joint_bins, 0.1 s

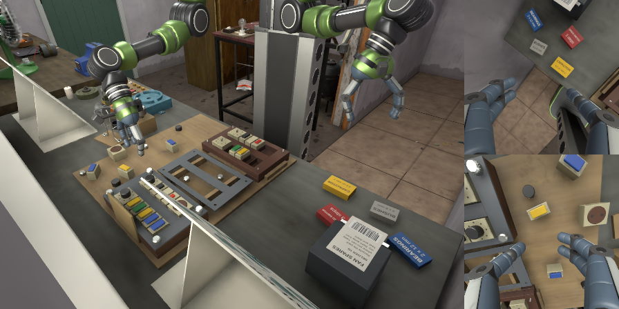R joints 0 10 78 39 -79 101, 544 -156 98, -1 0 -100, -27 -96 0, 50, tips 0 -34 145, 12 33 147, -12 33 146. L joints 64 -28 134 33 -114 53, 232 396 216, 17 27 -95, 38 -90 -19, 80, tips 0 49 146, 12 -48 147, -12 -48 147. Torso joints 841. Base. Camera 941 479 558, -66 -48 -59, -57 82 -3

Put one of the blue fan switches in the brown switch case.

132 134 119 124 142 141 101 128 128 128 128 128 128 128 128 128 128 128 128 128 128 128 161 128 128 128 128 128 128 128 128 128 128 128 128 128
